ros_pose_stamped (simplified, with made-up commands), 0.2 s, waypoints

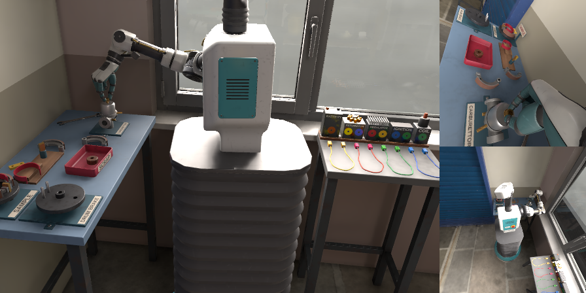R 466 -469 136, 0 0 -100, 65 76 0, 2, tips 15 35 124, 16 59 125, 7 45 63, -10 42 56, -22 42 51. Base. Camera 52 1002 727, -2 -88 -47, -100 0 4
pose: {position: {x: 0.4655, y: -0.4691, z: 0.1361}, orientation: {x: 0.348, y: 0.937, z: 0.001, w: 0.002}}
gripper: {position: 0.0017}
thumb: {thumb_x: 0.0153, thumb_y: 0.0351, thumb_z: 0.1243}
index: {index_x: 0.0157, index_y: 0.0586, index_z: 0.1255}
middle: {middle_x: 0.0065, middle_y: 0.0450, middle_z: 0.0627}
ring: {ring_x: -0.0104, ring_y: 0.0422, ring_z: 0.0559}
little: {little_x: -0.0220, little_y: 0.0420, little_z: 0.0512}
base: {forward: 0.0000, left: 0.0000, turn_left: 0.000}

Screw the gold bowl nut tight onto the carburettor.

pose: {position: {x: 0.4654, y: -0.4690, z: 0.1323}, orientation: {x: 0.364, y: 0.931, z: 0.001, w: 0.002}}
gripper: {position: 0.0000}
thumb: {thumb_x: 0.0169, thumb_y: 0.0489, thumb_z: 0.1195}
index: {index_x: 0.0186, index_y: 0.0440, index_z: 0.1209}
middle: {middle_x: 0.0064, middle_y: 0.0451, middle_z: 0.0632}
ring: {ring_x: -0.0106, ring_y: 0.0425, ring_z: 0.0555}
little: {little_x: -0.0212, little_y: 0.0409, little_z: 0.0524}
base: {forward: -0.0003, left: 0.0003, turn_left: 0.000}
